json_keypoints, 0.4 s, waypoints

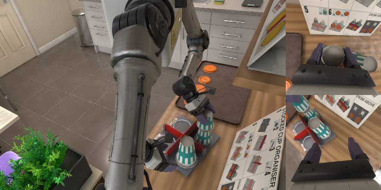R 88 -251 209, 59 38 -71, 54 -84 0, 78. L 223 3 183, 67 -30 -68, -41 -91 0, 58. Base. Camera 190 -671 896, -27 71 -65, 96 26 -11
{"right": {"points": [16.9, -297.4, 294.3, 61.2, -210.2, 209.2, 114.5, -292.7, 209.1]}, "left": {"points": [142.5, 39.0, 264.6, 206.5, -32.3, 182.6, 238.6, 38.4, 182.9]}, "base": [0.0, 0.0, 0.000]}

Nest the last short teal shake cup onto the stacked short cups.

{"right": {"points": [17.1, -297.3, 294.4, 61.5, -210.1, 209.4, 114.7, -292.5, 209.2]}, "left": {"points": [141.5, 36.3, 262.4, 205.1, -35.3, 180.4, 237.5, 35.0, 180.6]}, "base": [0.0, 0.1, 0.000]}
